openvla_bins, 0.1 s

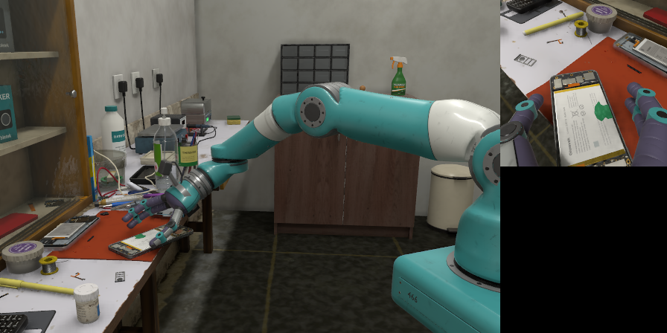R -203 122 895, -71 61 -35, -61 -29 74, 91, tips 0 -52 123, 10 53 124, -10 53 124. Camera 369, -1 -97 -25

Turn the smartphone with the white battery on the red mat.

128 131 129 128 126 128 209 128 129 127 128 128 128 128 128 128
